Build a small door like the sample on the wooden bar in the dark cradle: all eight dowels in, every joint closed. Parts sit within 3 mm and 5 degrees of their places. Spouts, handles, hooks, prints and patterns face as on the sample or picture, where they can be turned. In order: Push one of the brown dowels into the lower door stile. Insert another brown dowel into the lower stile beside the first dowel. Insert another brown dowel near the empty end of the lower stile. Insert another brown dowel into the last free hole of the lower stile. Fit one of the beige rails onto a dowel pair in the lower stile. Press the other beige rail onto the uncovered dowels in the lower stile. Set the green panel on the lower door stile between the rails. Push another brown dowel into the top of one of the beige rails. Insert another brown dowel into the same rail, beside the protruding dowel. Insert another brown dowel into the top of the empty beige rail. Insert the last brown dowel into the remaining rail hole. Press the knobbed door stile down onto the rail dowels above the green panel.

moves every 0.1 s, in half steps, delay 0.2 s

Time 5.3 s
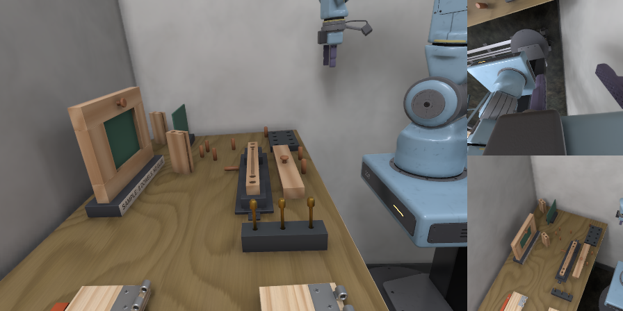C521 R577522478500600501508499600072e619439415

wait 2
R500502500e498492503
Re495482509
Re492474509
Re490470513
Re491464516
Re490462517
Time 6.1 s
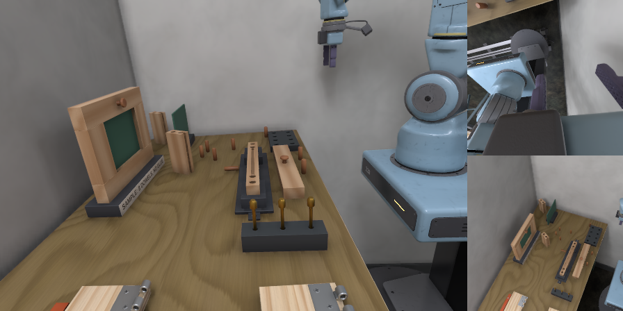C521 R577522478500600501508499600072e618435416

Re487462518
Re487464518
Re488466516
R501498498e489472515
Re493478512
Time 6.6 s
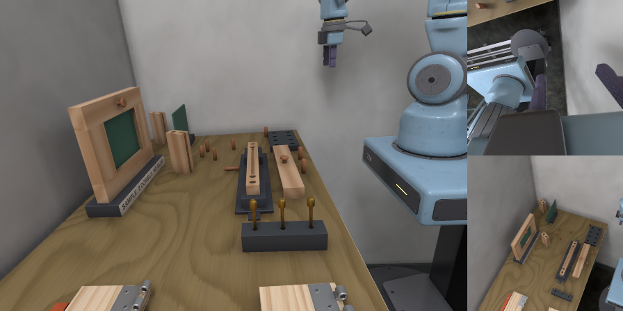C521 R577522478500600501508499600072e614426421

hold
hold
hold
hold
hold
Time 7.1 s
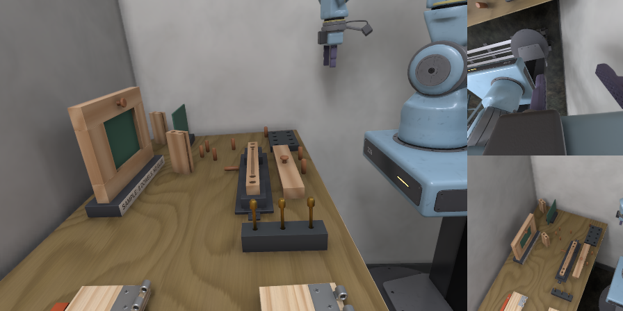C521 R577522478500600501508499600072e613421424

R494500494500500500460
R486506485500502500460
R474522469500508500460
R462538458500516500466
R455548449500524500500
R454552448500532500500
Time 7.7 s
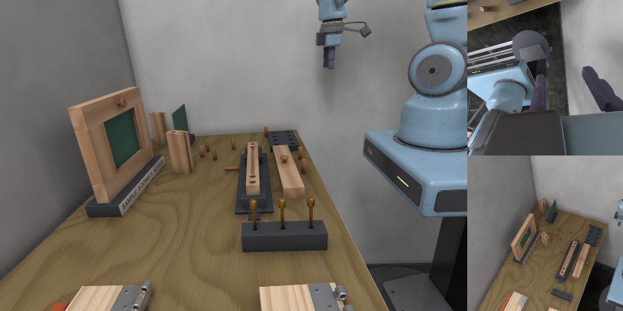C521 R574524474500600501510499599047e612421424

R455554449500536500500
R454556451500536500500
R454556451500538500500
R456554452500538500500
R457554450500536500500e425518515
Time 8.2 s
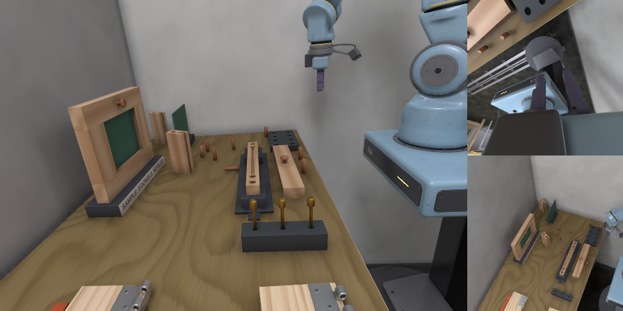C521 R562539460500600501538499593026e602423430

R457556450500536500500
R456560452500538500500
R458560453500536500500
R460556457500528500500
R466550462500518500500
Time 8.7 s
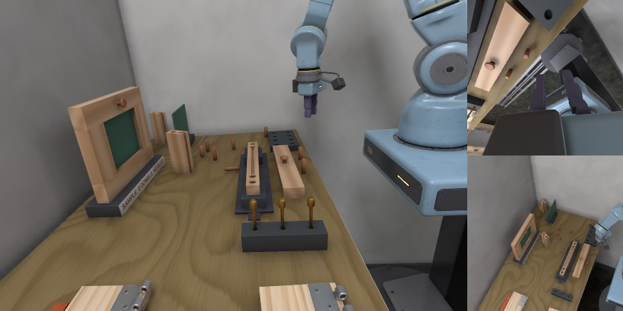C521 R550554447500600500567499574026e581429433

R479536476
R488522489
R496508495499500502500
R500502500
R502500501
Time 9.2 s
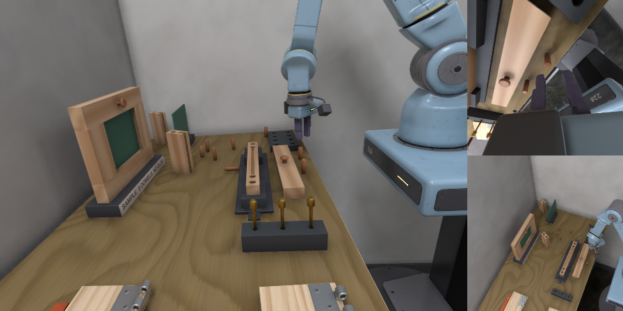C521 R542566439500600500577499564026e565437431

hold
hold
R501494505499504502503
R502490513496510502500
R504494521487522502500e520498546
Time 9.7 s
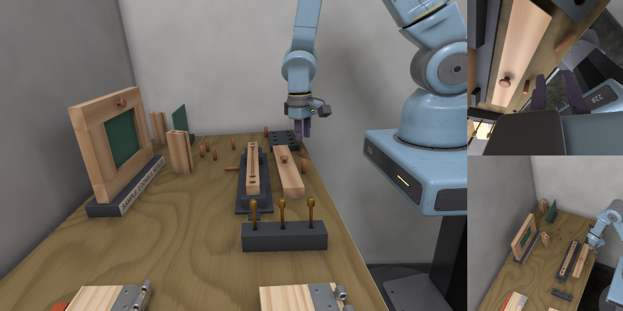C521 R542566439500600500577500563026e565437431

R504502525479536504500e524506571
R505508528472548505500e527512587
R506508526469552503500e529518590
R506508526465552501500e532522589
R506510526464552498500e531528587
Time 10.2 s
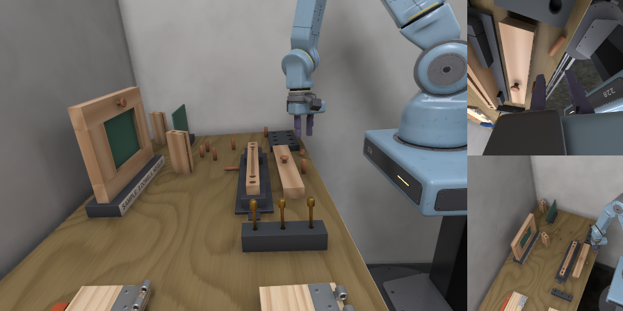C521 R543566445494598484593511535029e570438445

R505512528464552495500
R503512527464548491500
R504514525465546489500
R504518525467540488500
R504518518477526492500
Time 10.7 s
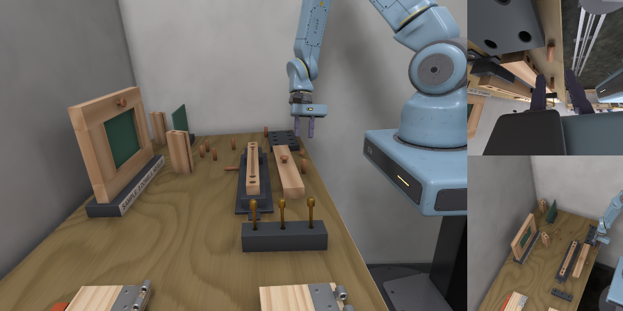C521 R545569452485589457598509484029e577445467

R502516508489512496500
R502510501
R499504502500502500500
hold
hold
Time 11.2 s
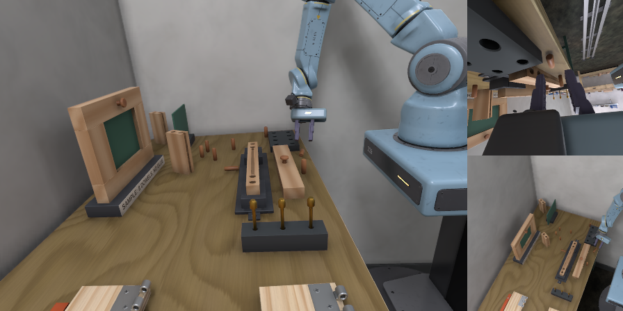C521 R545573455481583447594501467029e578452477

hold
R499508495500498500493
R497518489
R497530485
R500536484
R501532487
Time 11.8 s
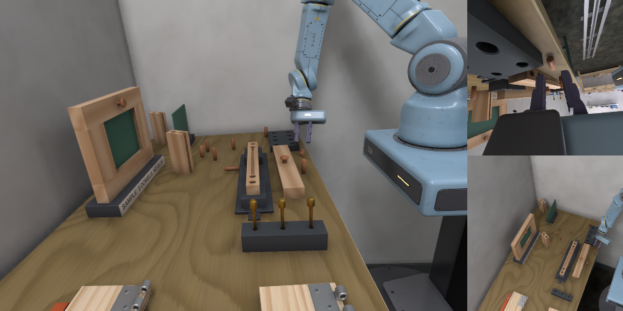C521 R545575454481583448594501467022e577454478

R502518492
R502508497
hold
hold
R500500500499500502478
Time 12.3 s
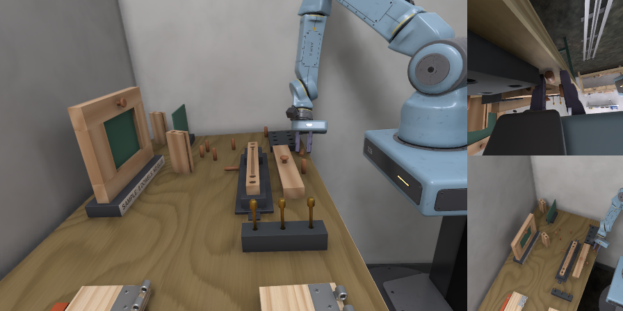C521 R545581452481583447594501467022e575460483

hold
R500500500500500500500
hold
hold
hold
